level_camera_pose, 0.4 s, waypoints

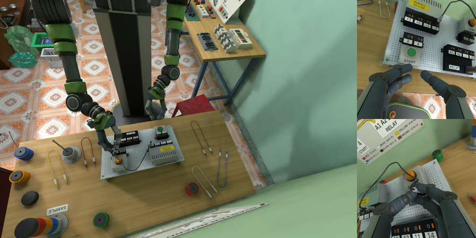R -175 677 243, 40 45 -80, -89 41 -22, 0, tips 0 -8 144, 12 7 146, -12 -1 143. L -17 730 436, 4 62 -79, -95 -23 -22, 15, tips 0 17 145, 12 -16 147, -12 -16 147. Base. Camera 801, 12 86 51, 99 -13 0
R456669311540545420411541478000t500500500i500500500m500500500 L496682359504562421405477478015t500500500i500500500m500500500 B500500500

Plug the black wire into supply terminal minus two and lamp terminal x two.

R457671310540545420411541479000t500525485i500471482m500484491 L496682359504562421405477477015i500499500m500501500
